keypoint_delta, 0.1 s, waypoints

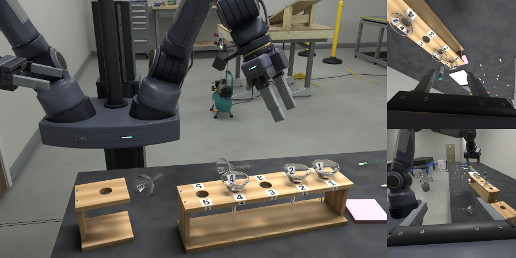R -343 219 822, 97 23 9, 10 -2 -99, 110. L 186 251 686, 44 86 -25, 50 0 87, 70. Camera 485, 0 40 92, 100 1 0

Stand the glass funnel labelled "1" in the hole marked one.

R500500501500500499499500499 L498498502498500500498500500
